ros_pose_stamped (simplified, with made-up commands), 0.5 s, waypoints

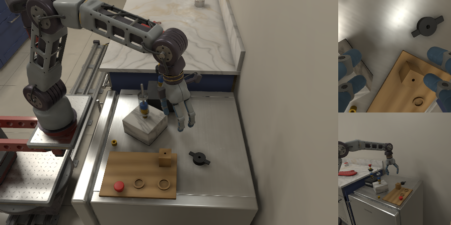R 878 -226 152, 11 -5 -99, 50 -86 10, 76, tips 18 -46 146, 18 46 147, -18 45 147, -18 -46 147. Base. Camera 872 -805 746, -3 71 -70, 100 4 0
pose: {position: {x: 0.8785, y: -0.2261, z: 0.1521}, orientation: {x: 0.963, y: 0.263, z: 0.046, w: 0.037}}
gripper: {position: 0.0762}
thumb: {thumb_x: 0.0184, thumb_y: -0.0459, thumb_z: 0.1463}
index: {index_x: 0.0184, index_y: 0.0463, index_z: 0.1469}
middle: {middle_x: -0.0184, middle_y: 0.0450, middle_z: 0.1468}
ring: {ring_x: -0.0184, ring_y: -0.0455, ring_z: 0.1465}
base: {forward: 0.0000, left: 0.0000, turn_left: 0.000}

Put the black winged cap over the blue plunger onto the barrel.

pose: {position: {x: 0.9565, y: -0.2856, z: 0.0634}, orientation: {x: 0.870, y: 0.493, z: -0.001, w: 0.000}}
gripper: {position: 0.0756}
thumb: {thumb_x: 0.0184, thumb_y: -0.0448, thumb_z: 0.1463}
index: {index_x: 0.0184, index_y: 0.0459, index_z: 0.1469}
middle: {middle_x: -0.0184, middle_y: 0.0445, middle_z: 0.1470}
ring: {ring_x: -0.0184, ring_y: -0.0451, ring_z: 0.1468}
base: {forward: 0.0000, left: 0.0002, turn_left: 0.000}
